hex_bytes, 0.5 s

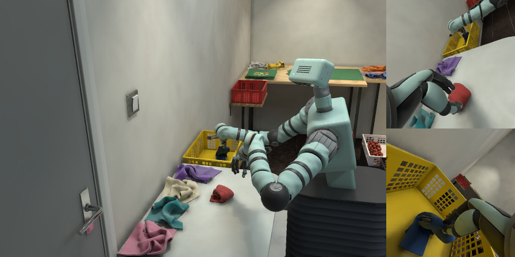R 152 898 2026, 5 97 24, 22 -24 95, 1, tips 10 29 106, 18 40 105, 6 44 107. L 173 745 1390, 1 100 1, 54 0 -84, 29, tips 13 -18 104, 18 -60 105, 3 -60 105. Base. Camera 997, -1 36 93, 100 3 0

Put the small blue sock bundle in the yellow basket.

83168A9187397C28BDFFF800800800800800800800800800800800800800800800A23800800800800800800800800800800800800
